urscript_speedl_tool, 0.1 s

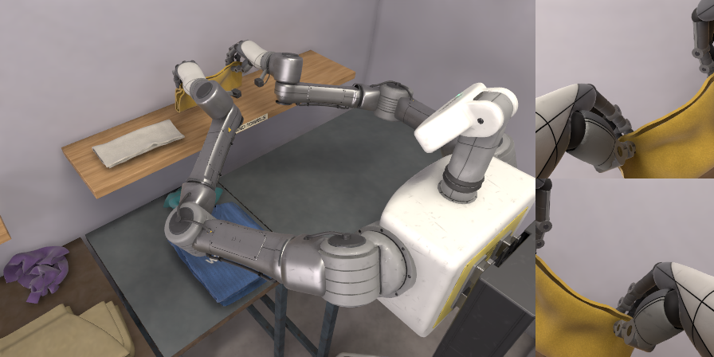R -111 632 1230, -51 71 49, -51 -70 49, 2, tips 18 46 132, 25 64 136, 6 65 137, -11 57 131. L -242 631 1114, -37 71 60, 38 70 -60, 1, tips 18 -47 132, 25 -64 136, 7 -63 136, -11 -56 132. Base. Camera 1139, 0 67 74, 100 0 0

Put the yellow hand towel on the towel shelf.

speedl(in_tool([-0.017, 0.068, 0.114, 0.00, 0.00, 0.00]), a=5) # right
rq_move(255) # right
set_thumb([0.000, 0.000, 0.000]) # right
set_index([0.000, 0.000, 0.000]) # right
set_middle([0.000, 0.000, 0.000]) # right
set_ring([0.000, 0.000, 0.000]) # right
speedl(in_tool([-0.013, -0.065, 0.121, 0.00, 0.00, 0.00]), a=5) # left
rq_move(255) # left
set_thumb([0.000, 0.000, 0.000]) # left
set_index([0.000, 0.000, 0.000]) # left
set_middle([0.000, 0.000, 0.000]) # left
set_ring([0.000, 0.000, 0.000]) # left
set_base([0.000, 0.000, 0.00])
